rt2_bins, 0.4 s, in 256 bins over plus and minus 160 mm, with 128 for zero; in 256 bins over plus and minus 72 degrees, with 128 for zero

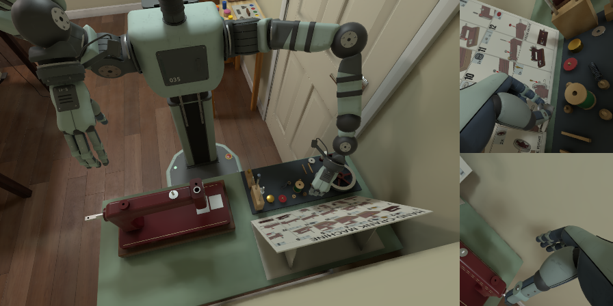R 437 -184 479, 0 0 -100, 100 0 0, 81, tips 13 -10 103, 18 89 104, 3 90 105, -11 90 102. L 498 359 71, 1 0 -100, -70 71 0, 2, tips 13 -30 104, 14 -51 105, 5 -37 55, -8 -35 50. Base. Camera 750 -7 849, -52 13 -85, 24 97 0

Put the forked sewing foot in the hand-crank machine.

0 128 128 128 128 128 128 0 128 128 128 128 128 128 128 128 128 128 128 128 125 88 185 128 128 138 254 128 128 128 128 128 128 128 128 128 128 128 128 128 128 128
